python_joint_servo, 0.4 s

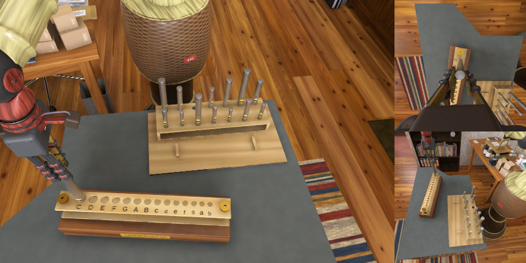R joints 45 52 10 45 0 72 67, 601 -573 296, 0 -1 -100, -93 37 0, 23. Torso joints 306. Camera 1012 -478 860, -49 32 -81, 52 85 2
arm.servo_j([0.787, 0.908, 0.177, 0.789, -0.005, 1.259, 1.162])
arm.gripper.move(0.023)
torso.move(0.306)

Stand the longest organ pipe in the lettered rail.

arm.servo_j([0.788, 0.911, 0.176, 0.787, -0.005, 1.260, 1.161])
arm.gripper.move(0.036)
